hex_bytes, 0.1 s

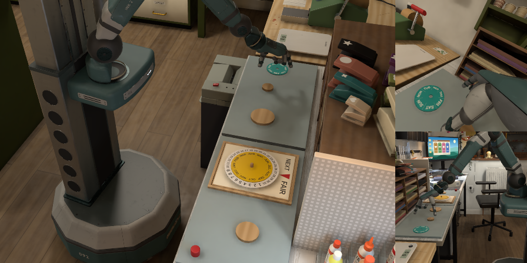R 284 923 1392, 14 96 25, 98 -10 -19, 66, tips 15 -8 124, 15 102 125, 6 44 74. Camera 1002, 0 67 74, 100 0 0

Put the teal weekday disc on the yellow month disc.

8C282888B8518087E44F9800800800800800800800800800
